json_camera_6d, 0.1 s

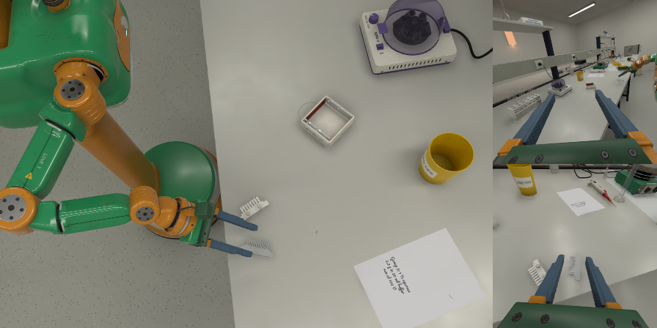R 4 153 861, 80 35 48, -21 92 -33, 42. L -169 -633 964, 72 65 -24, -69 70 -15, 80. Camera 914, -9 -35 -93
{"right": {"position": [0.004, 0.153, 0.861], "rotation": [0.557, -0.164, -0.814, -0.208, 0.921, -0.329], "gripper": 0.042}, "left": {"position": [-0.169, -0.633, 0.964], "rotation": [-0.074, -0.277, -0.958, -0.694, 0.704, -0.149], "gripper": 0.080}}

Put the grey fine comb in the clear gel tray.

{"right": {"position": [0.007, 0.159, 0.872], "rotation": [0.558, -0.153, -0.815, -0.209, 0.926, -0.316], "gripper": 0.042}, "left": {"position": [-0.168, -0.633, 0.964], "rotation": [-0.074, -0.277, -0.958, -0.694, 0.704, -0.150], "gripper": 0.080}}
